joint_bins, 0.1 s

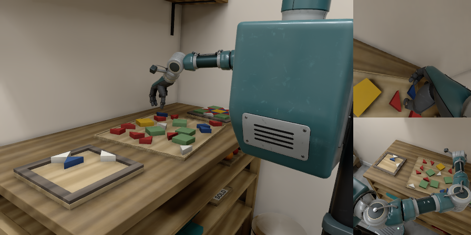R joints 91 48 -98 67 69 -51 41, 725 -328 76, 3 -1 -100, 98 -20 3, 44, tips 15 17 124, 24 76 126, 6 77 125, -10 40 66, -21 39 60. Torso joints 643. Base. Camera -108 494 330, 64 -73 -26, -74 -67 5

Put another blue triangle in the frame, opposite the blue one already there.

124 125 128 115 135 133 118 117 128 128 128 128 128 128 128 128 128 128 128 128 128 128 128 130 128 128 128
